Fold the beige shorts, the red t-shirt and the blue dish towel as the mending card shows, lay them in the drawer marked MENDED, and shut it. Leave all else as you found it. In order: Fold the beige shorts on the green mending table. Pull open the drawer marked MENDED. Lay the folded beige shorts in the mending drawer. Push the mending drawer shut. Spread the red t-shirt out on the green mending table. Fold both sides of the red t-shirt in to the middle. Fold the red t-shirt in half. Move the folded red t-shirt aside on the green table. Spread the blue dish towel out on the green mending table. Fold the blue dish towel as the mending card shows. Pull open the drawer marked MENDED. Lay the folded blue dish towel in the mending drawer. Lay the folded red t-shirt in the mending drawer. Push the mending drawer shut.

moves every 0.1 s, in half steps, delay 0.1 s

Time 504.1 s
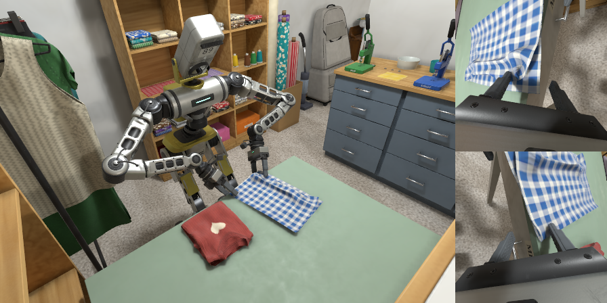C535 R492695446567571479547438438068e392638427 L525696471503570429454564561079e569649566

R489500514
R490500513503500502500
R493500510503500502500
R495500506503500502487
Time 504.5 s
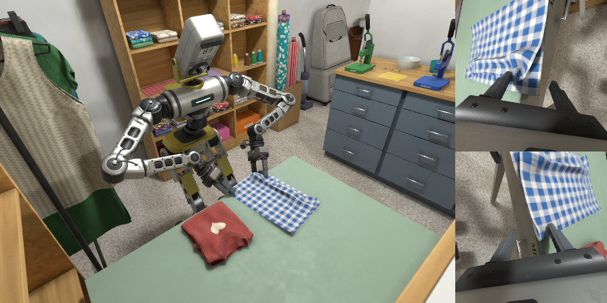C535 R490695449566573481548439437068e392638427 L525696471503570429454564561079e569649566

R499498502
R501496498502500501478
R502498497
R504500495502502504488
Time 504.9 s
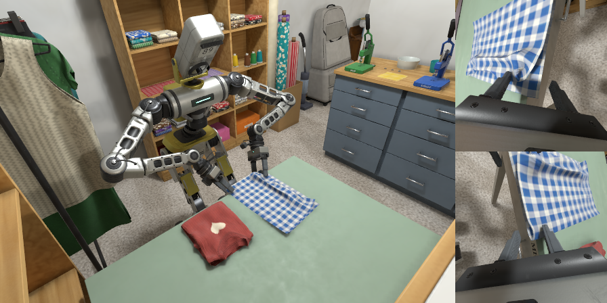C535 R490693449566573481548440436045e391637427 L525696471503570429454564561079e569649566

R506496492
R504498491503500502488
R506494489502500501500
R506496489502500501490
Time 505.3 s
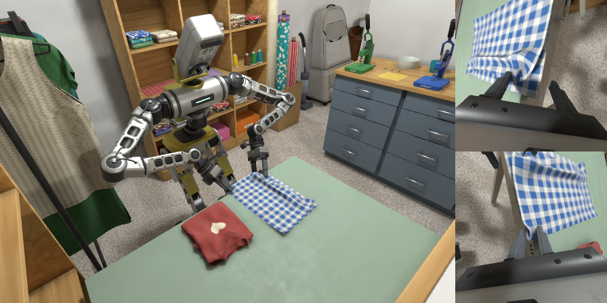C535 R491691448565573482548441436023e392636426 L525696471503570429454564561079e569649566

R507494490500500500490
R506496492502500501494
R506496495502500501494
R504500495
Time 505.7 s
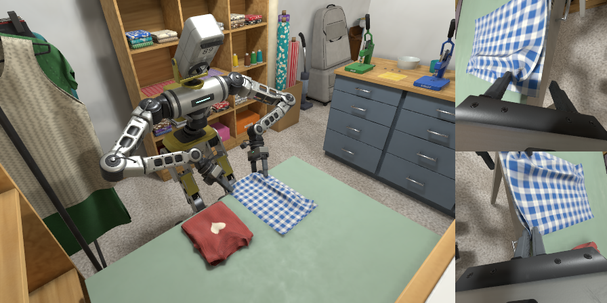C535 R492690446565574482549441435006e393634426 L525696471503570429454564561079e569649566

R502502497
hold
hold
R501504498500500500490 L498486499503500502497
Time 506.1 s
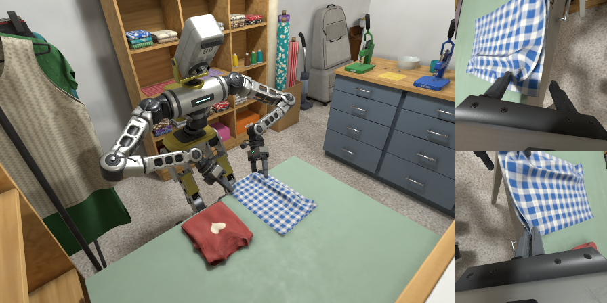C535 R493689446565574482549441435006e393634426 L525696471503570429454564561079e569649566

L496474499506500505496
L496474499508500506500
L496482499508500506500
L492490501506500505500
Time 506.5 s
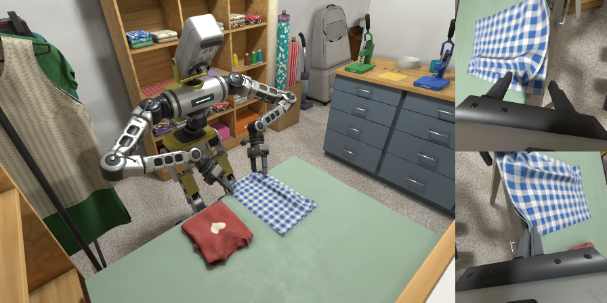C535 R493689446566573481548440436003e393634426 L524691471501573432452560564075e570647564

L485498506506500505495
L482502511506500505500
L480502513505500504500
L485504514503500502500
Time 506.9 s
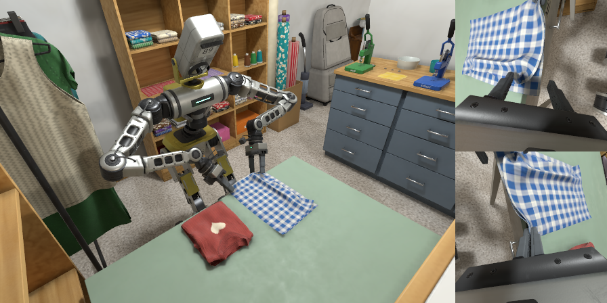C535 R493689446566573481548440436003e393634426 L521691473499576435450555566070e570646562

L493506512
L498508513
L499510514
L501510516
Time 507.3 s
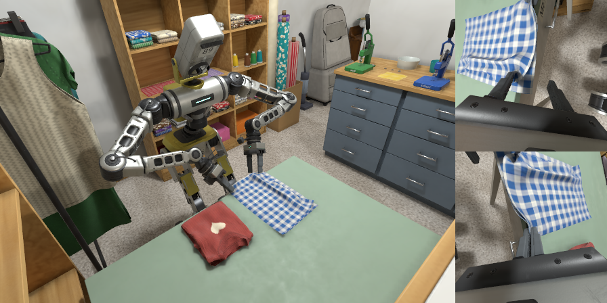C535 R493689446566573482548440436003e393634426 L519692476498577436449554567070e569647564

L502510517500500500497
L500510517
L497508520
L496508522
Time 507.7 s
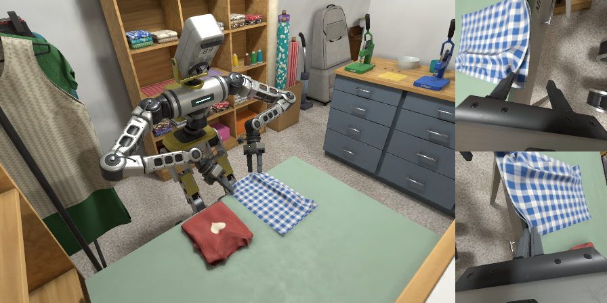C535 R493689446566573482548440436003e393634426 L519694480498577436450555567067e569647568

L499508522
L500508517
L498504513
L498498506
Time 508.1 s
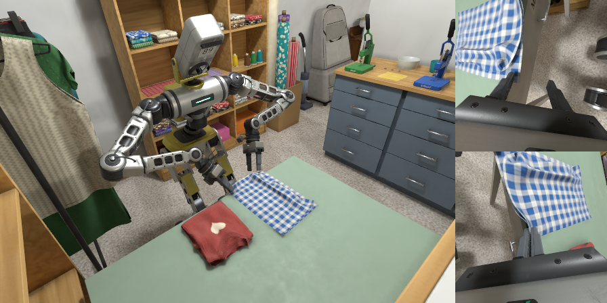C535 R493689446566573481548440436003e393634426 L519695484498577436449555567067e569647571

L500490500
L499482494
L499478494
L498484496
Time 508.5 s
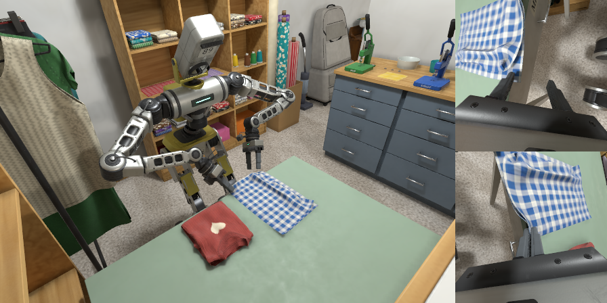C535 R493689445566573481548440436003e393634426 L518693484498577436449554567067e569647571

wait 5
L501500498
hold
hold
hold
L504502485498500499505
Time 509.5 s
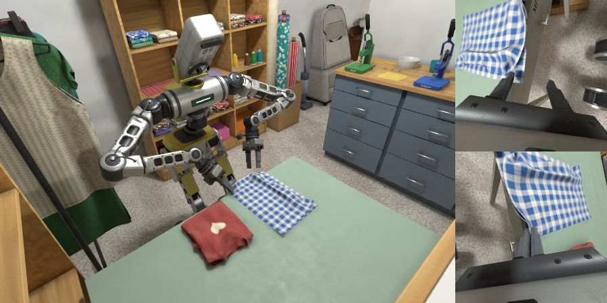C535 R493689446566573481548440436003e393634426 L518691483498577436449554567067e570646570

L507502470495500496509
L509500464494500495500
L508500466495500496500
L509500464497500498500
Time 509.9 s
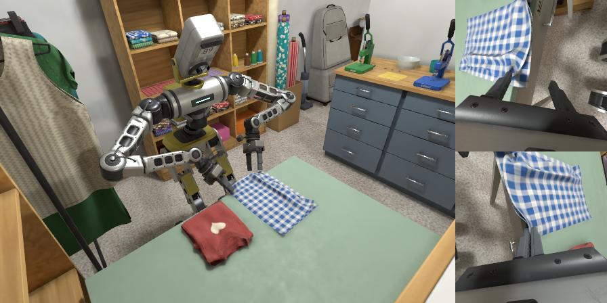C535 R493689446566573482548440436003e393634426 L520692478500575434451557565076e569648567

L513502460
L514502458
L513502460
L510500467
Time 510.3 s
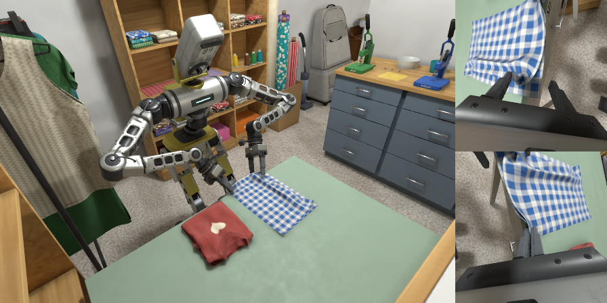C535 R493689445566573481548440436003e393634426 L522692470500574433451559565076e569649561

L507500478
L503500492
L499498502500500500491
L495496506
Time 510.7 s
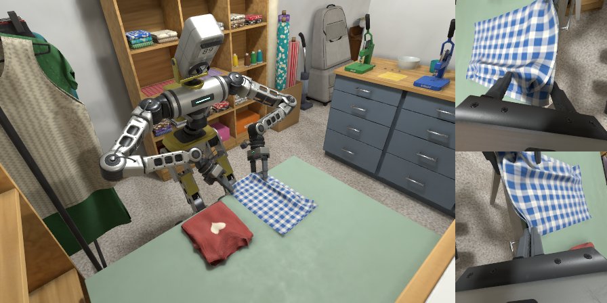C535 R493689446566573482548440436003e393634426 L524692465500574433451559565076e569649558

L495496506500500500491
L496498505
L496498505500500500492
L498498503
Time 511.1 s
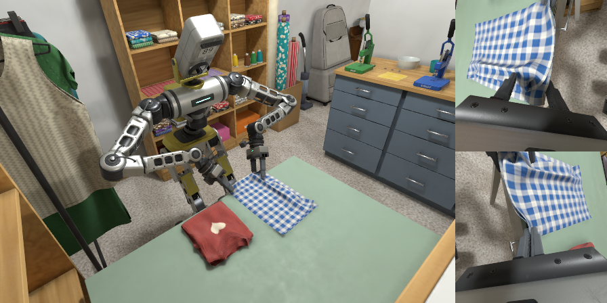C535 R493689446566573482548440436003e393634426 L522691466500574433451559565050e569649559

L498498503500500500491
L498498503
L498500503500500500490
L498500503500500500490
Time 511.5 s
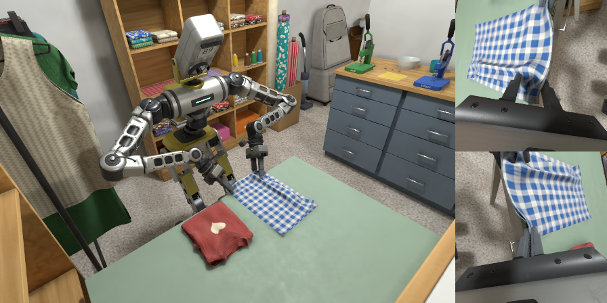C535 R493689446566573482548440436003e393634426 L522690467500574433451559565041e569649559

hold
L499502502
L500502500500500500492
L500500500
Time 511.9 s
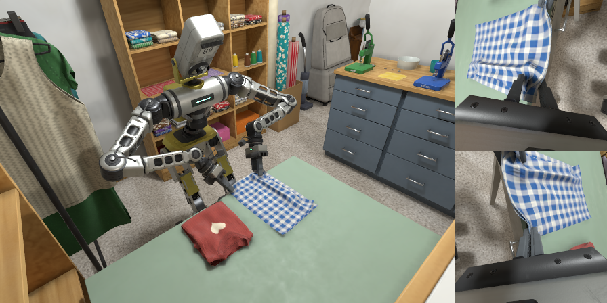C535 R493689446566573482548440436003e393634426 L522690468500574433451559564031e569649559

hold
hold
L500500500500500500492
L501498498
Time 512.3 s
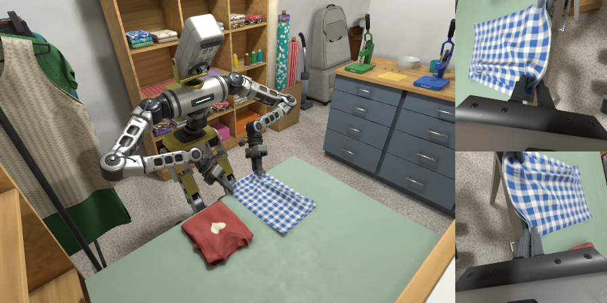C535 R493689446566573482548440436003e393634426 L522690468500574433451559564023e569649559

L501498498502500501492
L501498498502500501493
L501500498502500501503
L501500498500500500500
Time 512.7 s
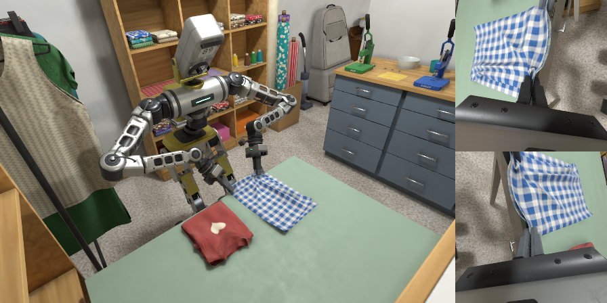C535 R493689446566573482548440436003e393634426 L522690468500574433451559565008e569649559

hold
hold
L501500498500500500495
hold
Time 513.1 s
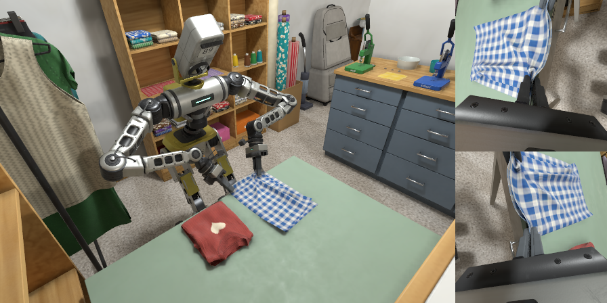C535 R493689446566573482548440436003e393634426 L522690467500574433451559565008e569649559

hold
hold
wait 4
R497500500 L502496501
R497490500 L502488501
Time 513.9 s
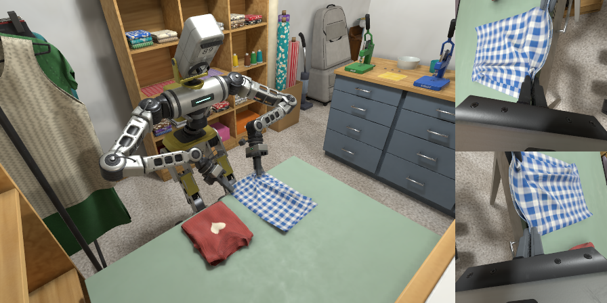C535 R493688446566573482548440436003e392634426 L522689467500574432451559564004e569648559

R498480499 L503480500
R502470497 L501472498
R504464495 L502466497e509478492
R505460494 L504464495
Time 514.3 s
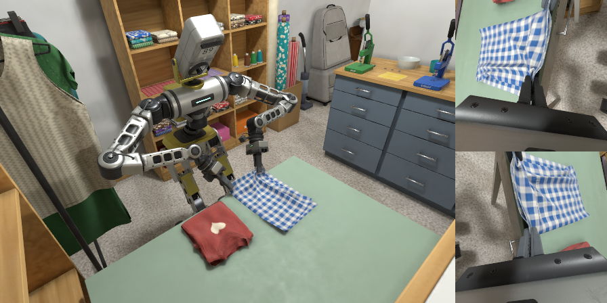C535 R493683445565574482549442435003e392630425 L522683467500574433451559564004e570645558

R507456490503500502500 L506460492503500502500
R511450486505500506500 L508454489508500506500
R514444481507500508500 L513444482510500507500
R518440476510500507500 L518440476510500507500
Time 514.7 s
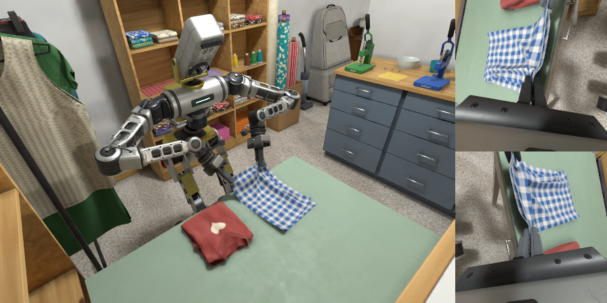C535 R494674443563576484551445434003e393626424 L524675465498576435450555567004e572641555

R519438474510500507500 L520438473508500506500
R520440473508500506500e518460493 L520438473508500506500
R522442471508500506500 L522440471510500507500
R523442470510500507500 L523442470510500507500
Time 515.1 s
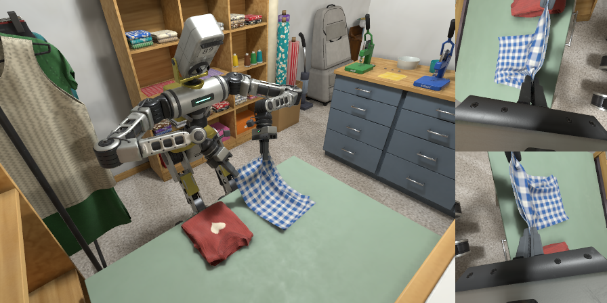C535 R499661437559580489553452430003e397618423 L528661459494580440447548570004e573633550

R523444470511500508500 L524444468510500507500
R524444468510500507500 L524444468510500507500
R524446468510500507500 L524446468510500507500
R523450470510500507500 L523450470510500507500
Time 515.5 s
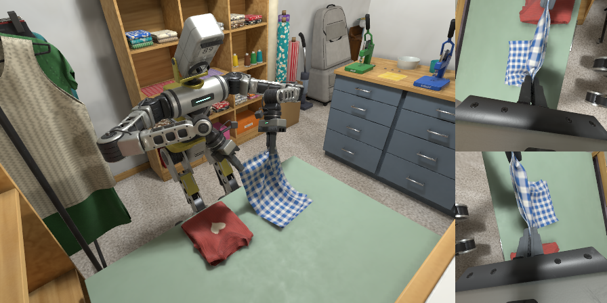C535 R504649430554584495556460427003e402612422 L533649453490584446445540573004e573627543

R522456471510502507500 L522454471510500507500
R520458473508502506500 L520458473508500506500
R519462474506500505500 L519462474506498505500
R518464476506500505500 L518464476506498505500
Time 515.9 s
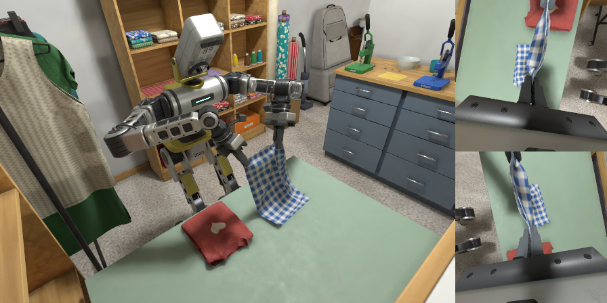C535 R508639424550587501557468424003e409607422 L538640447485587452443532576004e571621535

R517468478508500506500 L517468478506500505500
R514472481506500505500 L517472480506500505500
R508484489503500502500 L511484488505500504500
R504494495502500501500 L502494497
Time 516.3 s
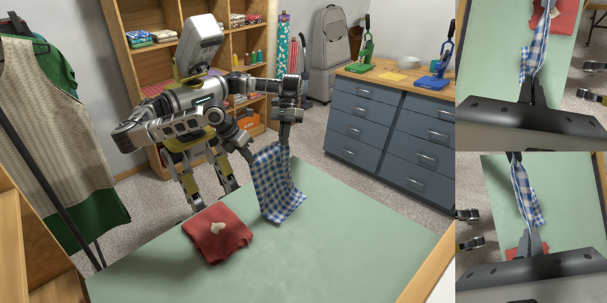C535 R512632420547588505558474423003e416604422 L541633442482588456442526577004e568616529

R501500498
hold
hold
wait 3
R492516511502500501500 L492516511502500501500
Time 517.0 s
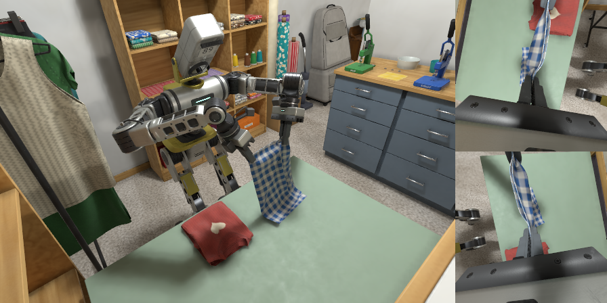C535 R512632420547588506558474423003e417604422 L541633442482588457442526577004e568616529

R483530522503500502500 L483530522503500502500
R478538526505500504500 L481538526505500504500
R479536524505500504500 L481536526505500504500
R482538524505500504500e483506500 L482538524505500504500
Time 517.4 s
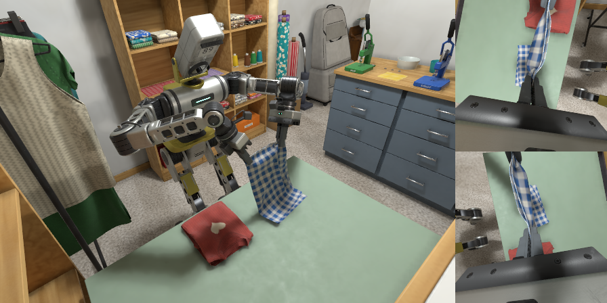C535 R509637424546589507559476423003e414606422 L539638446481589458441524577004e569619531

R483536522505500504500e483506500 L483536522505500504500
R483534522506500505500 L483536522508500506500
R484536521510500507500 L484534521510500507500
R486536519513500510500 L486536519511500508500
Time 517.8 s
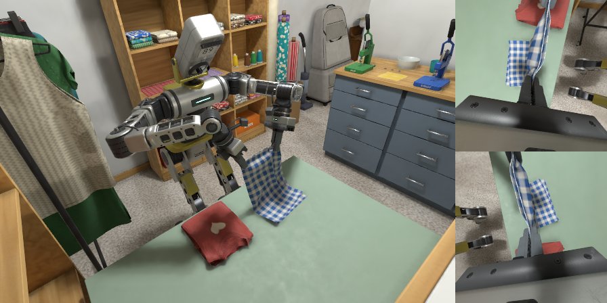C535 R505645428543590511559481422003e410608422 L535646451478590461440519578004e570623535

R486536519513500510500 L487536518511500508500
R486536519511500508500 L486536519513500510500
R488534516511500508500 L487532518511500508500
R493520510 L493520510
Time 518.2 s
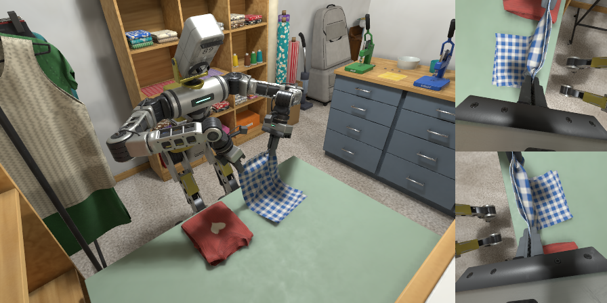C535 R502653433537591518560491421003e410612421 L532654455473591469440509579004e570627536

L498508503
hold
hold
L501500498502500501500
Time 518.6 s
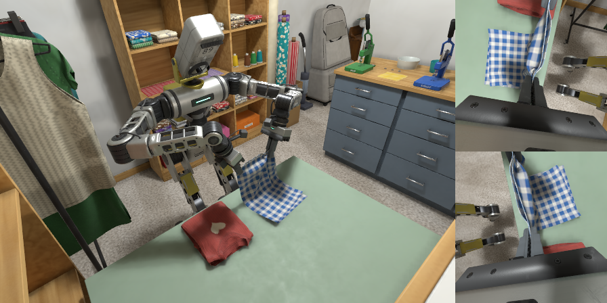C535 R501655434535591521560495420003e410613421 L531656456471591471439506579004e570628536

hold
L500498500
hold
L499500502 B501500500
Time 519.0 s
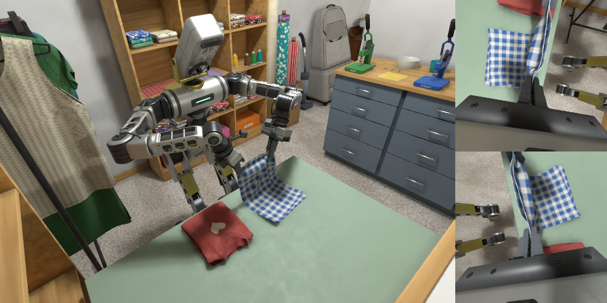C535 R501655434536591521560495420003e410613421 L531656456470591472439505579004e570628536

R498500503 L498500503 B502500500
R495502506 L496500505 B503500500
R492500507 L494500508 B505500500
R492500511 L492500511 B507500500
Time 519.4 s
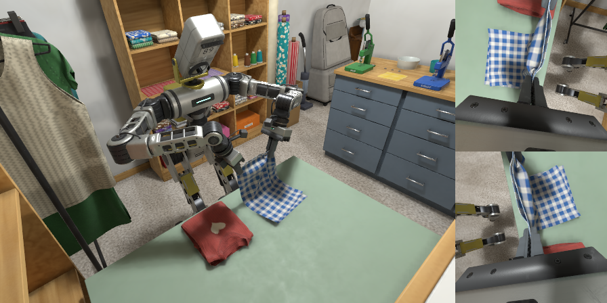C535 R501655434536591521560495420003e410613420 L531656456471591472439505579004e571628536

R490500513 L490502513 B508500500
R489500514 L488500516 B510500500
R487500518 L487500518 B511500500
R486500519 L486500519 B512500500
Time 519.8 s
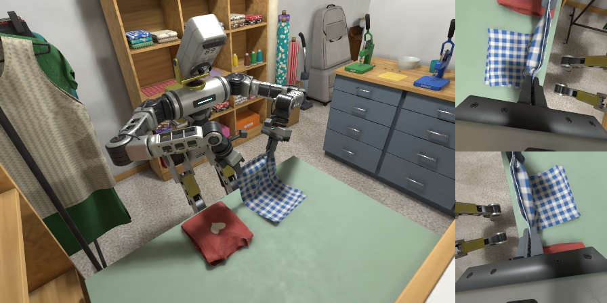C535 R501655434536591521560495420003e410613418 L531656456471591472439505579004e573628535

R484500521 L484500521 B513500500
R483500522 L483500522 B514500500
R482502524 L482500524 B515500500
R481500526 L481500526 B516500500
